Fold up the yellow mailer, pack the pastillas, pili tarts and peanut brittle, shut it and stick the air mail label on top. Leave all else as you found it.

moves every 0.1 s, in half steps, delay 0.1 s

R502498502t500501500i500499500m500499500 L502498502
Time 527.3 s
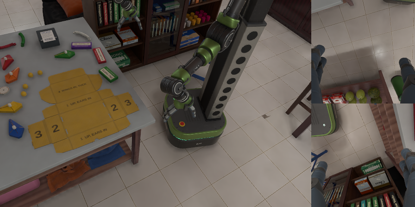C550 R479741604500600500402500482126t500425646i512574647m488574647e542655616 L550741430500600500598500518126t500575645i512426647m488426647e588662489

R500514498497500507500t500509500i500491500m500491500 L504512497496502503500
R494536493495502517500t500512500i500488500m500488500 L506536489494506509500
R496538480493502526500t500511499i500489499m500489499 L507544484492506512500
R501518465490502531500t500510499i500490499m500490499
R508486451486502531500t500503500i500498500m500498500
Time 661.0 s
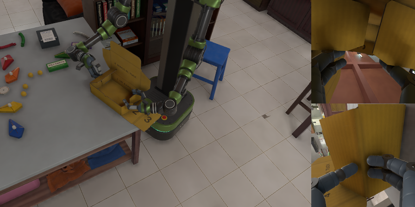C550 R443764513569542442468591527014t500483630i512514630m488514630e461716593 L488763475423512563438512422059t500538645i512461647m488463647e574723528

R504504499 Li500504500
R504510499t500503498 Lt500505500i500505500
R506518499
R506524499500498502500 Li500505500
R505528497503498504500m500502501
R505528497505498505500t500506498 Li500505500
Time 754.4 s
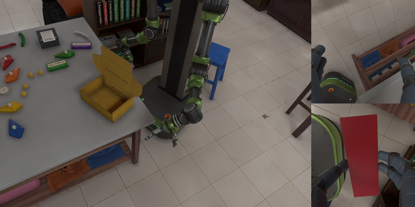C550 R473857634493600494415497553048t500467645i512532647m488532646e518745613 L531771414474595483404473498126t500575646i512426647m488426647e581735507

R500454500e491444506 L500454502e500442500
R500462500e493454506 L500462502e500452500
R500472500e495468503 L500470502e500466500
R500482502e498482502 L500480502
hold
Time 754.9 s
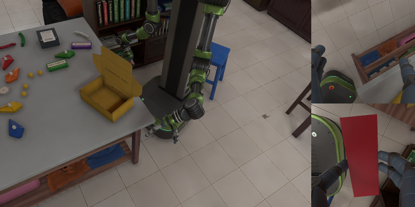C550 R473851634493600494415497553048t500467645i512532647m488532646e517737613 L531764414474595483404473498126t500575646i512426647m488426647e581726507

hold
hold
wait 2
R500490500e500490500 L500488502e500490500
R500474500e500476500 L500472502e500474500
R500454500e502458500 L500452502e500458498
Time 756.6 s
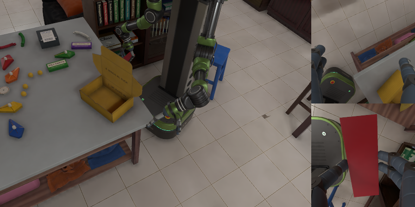C550 R473829634493600494415497553048t500467645i512532647m488532646e517715613 L531743414474595483404473498126t500575646i512426647m488426647e581705507

hold
hold
hold
R494494501500498500500
R464472503506486501500
R426448505515474501500
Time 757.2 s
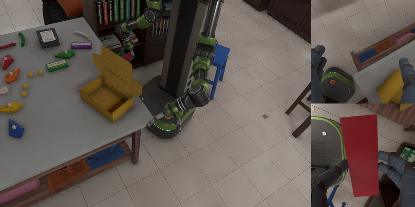C550 R473829634493600494415497552048t500467645i512532647m488532646e517715613 L531742414474595483404473498126t500575646i512426647m488426647e581704507

R398424509523464503500
R386408511526462507500
R395394516527466511500
R408382521526472515500
R432370526522482520500
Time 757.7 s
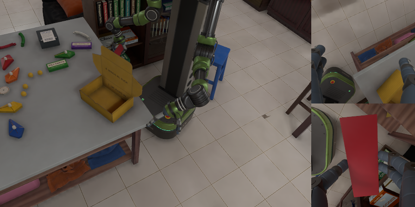C550 R454813636489599507406487532048t500467645i512532647m488532646e517715617 L531742414474595483404473498126t500575646i512426647m488426647e581704507

R453360528519488525500
R472354530516494529500
R484350530513500534500
R491348524510504537500
R490348519506508538500
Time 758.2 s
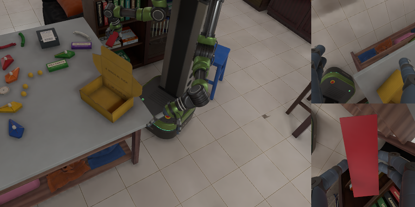C550 R446784642469593518409466523048t500467645i512532647m488532646e529713615 L531742414474595483404473498126t500575646i512426647m488426647e581704507

R477352507502510538500
R458362494500512539500
R432384477498512537500
R410408459495512534500
R394434440494510528500
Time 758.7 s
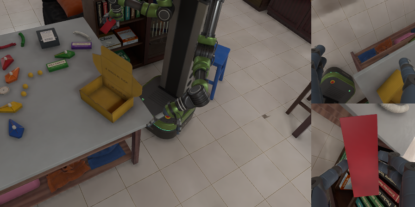C550 R436759640449584522422445529048t500467645i512532647m488532646e534711614 L531742413474595483404473498126t500575646i512426647m488426647e581704507

R390456421495508524500
R390472404494504522500
R401482398496502519500
R428488419
R459494451498500509500
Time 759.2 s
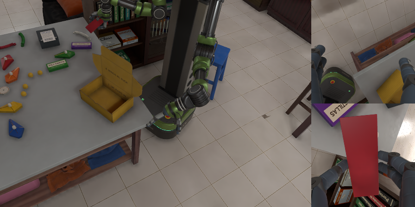C550 R417753623439576522431436534047t500467645i512532647m488532646e523714622 L531742414474595483404473498126t500575646i512426647m488426647e581704507

hold
hold
hold
hold
hold
hold
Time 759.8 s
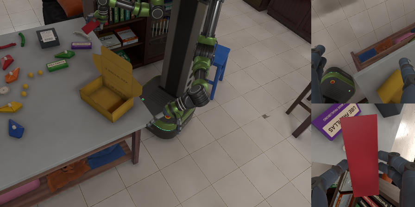C550 R414753621438575521432435534047t500467645i512532647m488532646e522715623 L531742414474595483404473498126t500575646i512426647m488426647e581704507

hold
R501500504
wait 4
B498496506
B495490516
B492482529
B489474540
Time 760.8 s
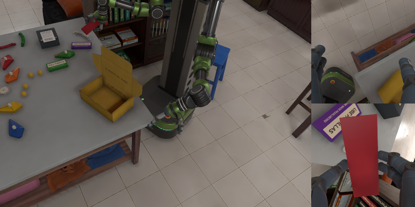C550 R413752618437575519431435532047t500467645i512532647m488532646e519715625 L536743415474595483404473496126t500575646i512426647m488426647e583704512

B487467551
B484461560
B483457568
B481453575
B481450580
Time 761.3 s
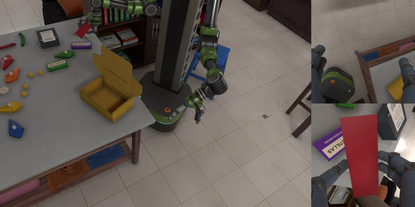C550 R403753608435575508427435519047t500467645i512532647m488532646e508715632 L560742429478595478406473479126t500575646i512426647m488426647e589705531

B480447582
B480447582
B480448581
B481450579
B482453574
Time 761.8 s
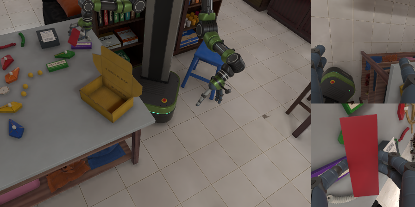C550 R392753586435575489424435498047t500467645i512532647m488532646e485715639 L593742460485595473416473453126t500575646i512426647m488426647e592704566

B484457567
B485463559
B487469549
B490476539
B493483527
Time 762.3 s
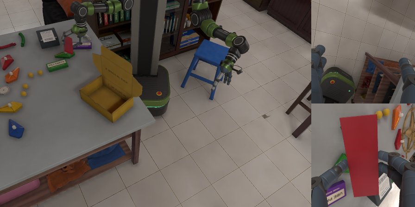C550 R387753567440576474427435480047t500467645i512532647m488532646e466715640 L613742490492595470429473435126t500575646i512426647m488426647e588704593

B496491515
hold
hold
hold
hold
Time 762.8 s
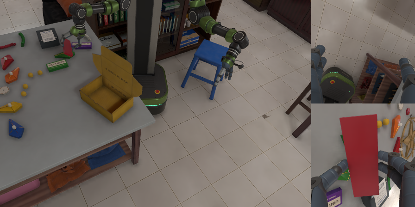C550 R388753562441575471428435476047t500467645i512532647m488532646e462715639 L616742497493595470433473431126t500575646i512426647m488426647e586704599

hold
hold
hold
hold
hold
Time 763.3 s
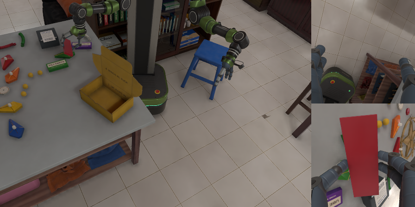C550 R388753562441575471428435476047t500467645i512532647m488532646e462715639 L616742498493595470433473431126t500575646i512426647m488426647e586704599

R510502459498500492500
R517504417495500487500
R526506380494500481500
R531506363495500476500
R536504360495500475500
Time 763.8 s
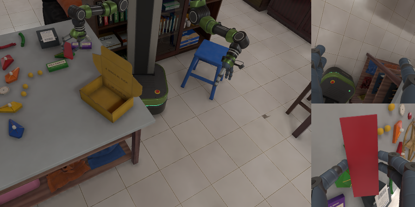C550 R390753553445578470425438478047t500467645i512532647m488532646e457716634 L616742498493595470433473431126t500575646i512426647m488426647e586704599

R540500359495500475500
R543494360495500475500
R545488362494502473500
R549482363494502473500
R556476368494502471500
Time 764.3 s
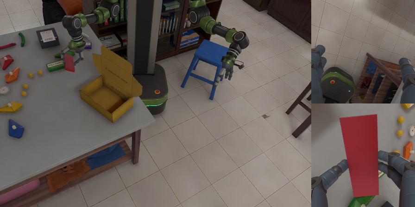C550 R397754526458585468416450480047t500467645i512532647m488532646e445716615 L616742498493595470433473431126t500575646i512426647m488426647e586704599

R568468376496500470500
R578462386496500470500
R593462395500498469500
R603466405502498469500
R612474411508496470500
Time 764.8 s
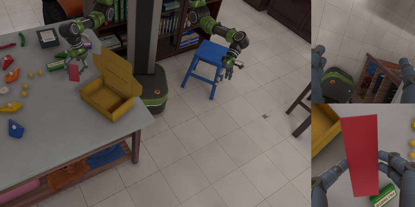C550 R411749502474591467408467481047t500467645i512532647m488532646e440711597 L616742497493595470433473431126t500575646i512426647m488426647e586705599

R618484420512494471500
R624498429518490470500
R629512443523486471500
R625528462526482470500
R614536478529480472500
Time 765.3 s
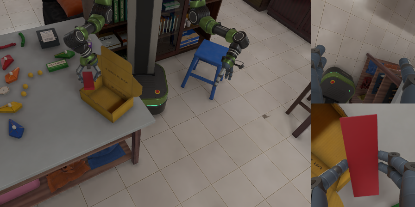C550 R434747487493596475404487475047t500467645i512532647m488532646e440704581 L616742497493595470433473431126t500575646i512426647m488426647e586705599

R582530493522484479500
R547518500514490487500
hold
hold
hold
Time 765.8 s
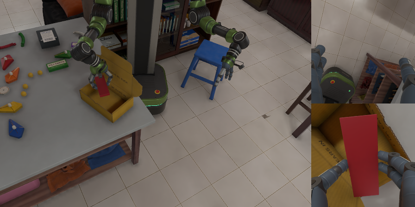C550 R449752485507599488406503466047t500467645i512532647m488532646e442698571 L616742497493595470433473431126t500575646i512426647m488426647e586705599

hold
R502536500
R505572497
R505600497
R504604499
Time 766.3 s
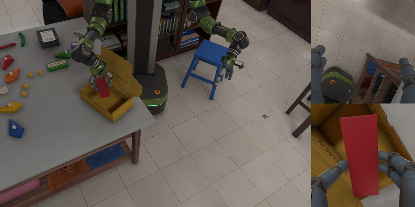C550 R450756485508599488406503466047t500467645i512532647m488532646e442698571 L616742498493595470433473431126t500575646i512426647m488426647e586705599

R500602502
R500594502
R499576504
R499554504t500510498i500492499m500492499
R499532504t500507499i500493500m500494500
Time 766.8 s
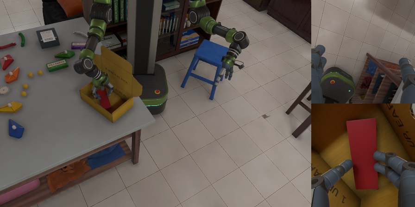C550 R450776484508599488406503466030t500477643i512524645m488523644e441694566 L616742498493595470433473431126t500575646i512426647m488426647e586705599

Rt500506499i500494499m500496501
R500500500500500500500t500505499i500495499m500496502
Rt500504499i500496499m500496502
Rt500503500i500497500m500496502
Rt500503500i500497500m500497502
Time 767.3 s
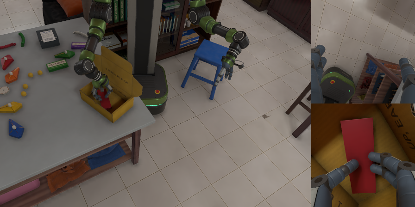C550 R449776483506599488406502466016t500484642i512517644m488518643e441693565 L616742498493595470433473431126t500575646i512426647m488426647e586704599

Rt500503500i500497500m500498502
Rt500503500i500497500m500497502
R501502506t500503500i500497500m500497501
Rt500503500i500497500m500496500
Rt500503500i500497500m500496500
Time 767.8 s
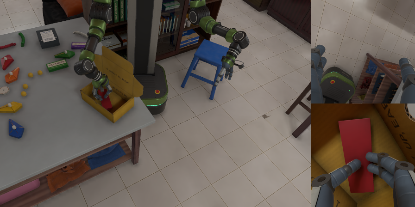C550 R449776483506599487406502466007t500489642i512512644m488514644e442693565 L616742498493595470433473431126t500575646i512426647m488426647e586705599

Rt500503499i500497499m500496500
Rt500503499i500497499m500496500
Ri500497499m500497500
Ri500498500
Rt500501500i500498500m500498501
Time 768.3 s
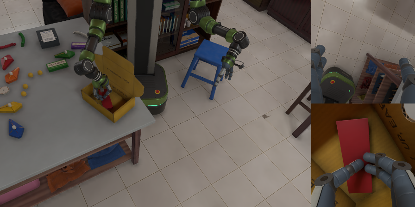C550 R449776483507599487406502466000t500493641i512508643m488509643e441693565 L616742498493595470433473431126t500575646i512426647m488426647e586705599

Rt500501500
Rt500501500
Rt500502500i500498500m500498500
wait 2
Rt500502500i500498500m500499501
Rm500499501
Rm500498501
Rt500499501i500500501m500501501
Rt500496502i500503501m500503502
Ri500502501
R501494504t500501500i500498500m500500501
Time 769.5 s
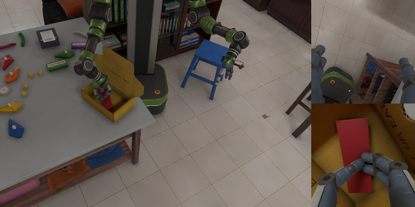C550 R449776483507599487406502466000t500493643i512507645m488506644e441693565 L616742498493595470433473431126t500575646i512426647m488426647e586705599

R501480504t500506497i500495498m500497500
R501450504t500502499i500499499m500501501
R498414502t500490502i500510501m500510502
R495388505t500487503i500512502m500512502
R489380504t500479503i500520502m500520502
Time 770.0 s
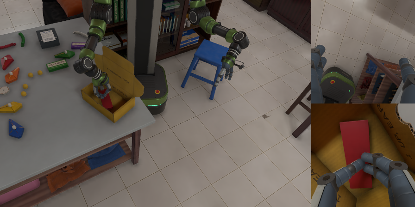C550 R450771483507599488406502466000t500493643i512507645m488508645e442695568 L616742497493595470433473431126t500575646i512426647m488426647e586705599

R463398510500510500500t500476501i500524501m500524501
R426428515500524502500t500473500i500527500m500527500
R390456523499538504500t500474500i500527500m500527500
R367476530499548504500t500482500
R359484537499550504500
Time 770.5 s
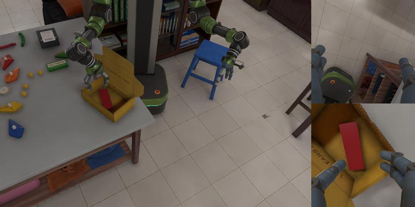C550 R439753485504599486403501477076t500453646i512546647m488546647e438700574 L616742497493595470433473431126t500575646i512426647m488426647e586705599

R356486546499552504500
R362492555499552504500
R368500562501552504500
R376510573503554504500
R382516582503554504500
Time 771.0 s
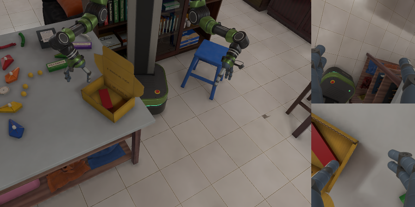C550 R414751493498599486400499508088t500447646i512552647m488552647e432703582 L616742498493595470433473431126t500575646i512426647m488426647e586705599

R388520591502552502500
R392520598504552501500
R397518603504552501500
R403514604504552501500
R410510607504552499500
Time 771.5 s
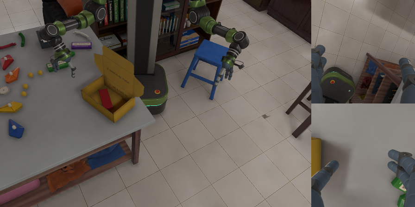C550 R393755509493599489409498541088t500447646i512552647m488552647e429708594 L616742498493595470433473431126t500575646i512426647m488426647e586705599

R414504608502552500500
R418500609502554500500
R423498610500554500500
R425494612500554500500
R428490615500552500500
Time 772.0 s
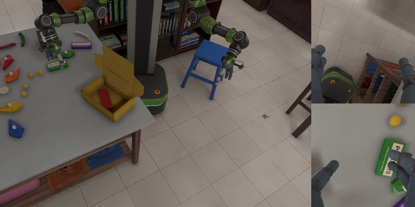C550 R374756531490599494431498572088t500447646i512552647m488552647e430712607 L616742498493595470433473431126t500575646i512426647m488426647e586704599

R441488598500542500500
R463492567
R483494534500514502500
R495498513
hold
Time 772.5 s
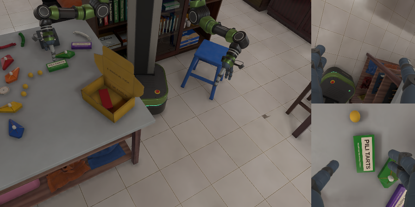C550 R365755545489599496448498586088t500447646i512552647m488552647e432713612 L616742498493595470433473431126t500575646i512426647m488426647e586704599

hold
hold
hold
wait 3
R512540508t500503500i500497500m500497500
R519582514i500498500m500499500
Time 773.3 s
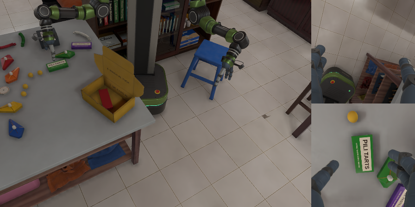C550 R365755546489599496449497586088t500447646i512552647m488552647e432713612 L616742498493595470433473431126t500575646i512426647m488426647e586704599

R524612517500502500500i500497500m500498500
R520614516i500499500m500500499
R515606511t500505500i500496500m500496500
R507592507t500503500i500498500m500497500
R505564503t500503500i500497500m500497500
